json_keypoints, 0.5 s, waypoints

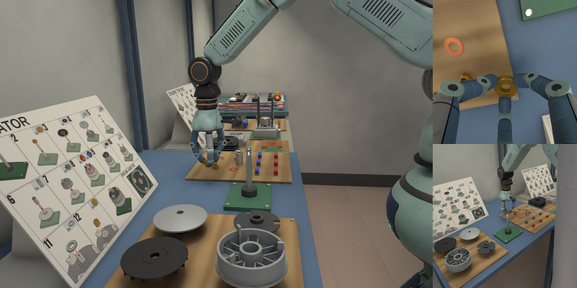R 541 70 57, 0 0 -100, 42 91 0, 25, tips 0 -19 146, 18 10 146, -19 11 146. Base. Camera 97 789 342, 48 -83 -27, -87 -49 -4
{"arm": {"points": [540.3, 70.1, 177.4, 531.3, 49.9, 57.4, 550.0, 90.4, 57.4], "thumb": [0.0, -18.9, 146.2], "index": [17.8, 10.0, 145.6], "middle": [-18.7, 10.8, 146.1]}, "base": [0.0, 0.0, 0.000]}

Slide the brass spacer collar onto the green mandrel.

{"arm": {"points": [394.4, 136.2, 274.1, 388.0, 122.8, 154.1, 400.4, 149.7, 154.1], "thumb": [0.0, -6.9, 140.7], "index": [2.8, 2.0, 138.3], "middle": [-3.4, 1.2, 138.1]}}
